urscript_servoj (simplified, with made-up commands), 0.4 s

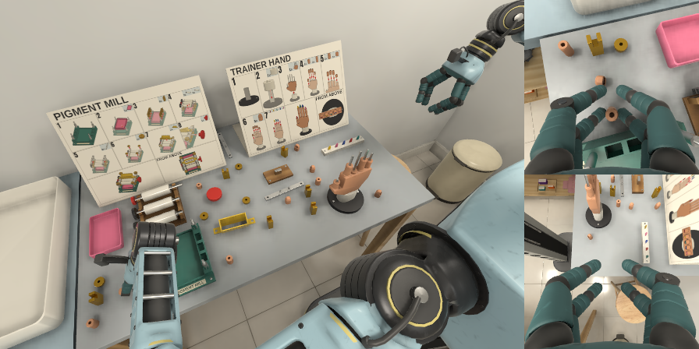R joints 88 79 -71 115 -60 87 -140, 403 -241 237, 1 50 -87, 100 -2 0, 26, tips 18 -21 131, 19 21 131, -19 21 131, -19 -21 131. L joints 107 103 -123 105 -130 71 -3, 365 628 40, 15 49 -86, 96 -28 0, 11, tips 19 13 131, 19 -14 131, -19 -15 132, -19 16 131. Torso joints 668. Base. Camera 60 401 676, 57 -23 -79, -41 -91 -3
right: servoj([1.5384, 1.3849, -1.2378, 1.9990, -1.0399, 1.5157, -2.4456])
right: rq_move(195)
right: set_thumb([0.018, -0.021, 0.131])
right: set_index([0.019, 0.021, 0.131])
right: set_middle([-0.019, 0.021, 0.131])
right: set_ring([-0.019, -0.021, 0.131])
left: servoj([1.8636, 1.8009, -2.1388, 1.8265, -2.2716, 1.2355, -0.0546])
left: rq_move(229)
left: set_thumb([0.019, 0.013, 0.131])
left: set_index([0.019, -0.014, 0.131])
left: set_middle([-0.019, -0.015, 0.132])
left: set_ring([-0.019, 0.016, 0.131])
set_torso([0.668])
set_base([0.000, 0.000, 0.0000])

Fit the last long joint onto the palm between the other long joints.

left: servoj([1.8632, 1.8023, -2.1385, 1.8274, -2.2722, 1.2344, -0.0552])
left: rq_move(255)
left: set_thumb([0.019, 0.005, 0.131])
left: set_index([0.019, -0.008, 0.131])
left: set_middle([-0.019, -0.015, 0.131])
left: set_ring([-0.019, 0.016, 0.130])
set_base([0.000, 0.000, 0.0001])
